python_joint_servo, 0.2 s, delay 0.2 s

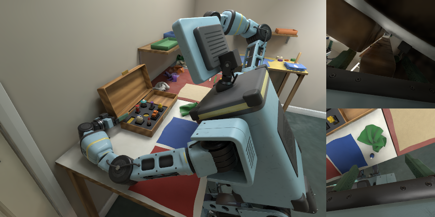R joints 34 138 44 108 148 -100 46, 347 -257 1111, 0 0 -100, 0 -100 0, 110. L joints 98 32 -52 55 142 -76 113, 663 146 835, -1 -100 -9, 95 2 -31, 108. Torso joints 244. Base. Camera 60 650 1374, 44 -71 -55, -84 -54 3
right.servo_j([0.589, 2.407, 0.774, 1.893, 2.590, -1.744, 0.796])
right.gripper.move(0.110)
left.servo_j([1.714, 0.550, -0.906, 0.961, 2.470, -1.329, 1.965])
left.gripper.move(0.108)
torso.move(0.244)
base.move(0.000, 0.000, 0.000)

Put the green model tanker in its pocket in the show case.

left.servo_j([1.720, 0.537, -0.907, 0.944, 2.467, -1.331, 1.962])
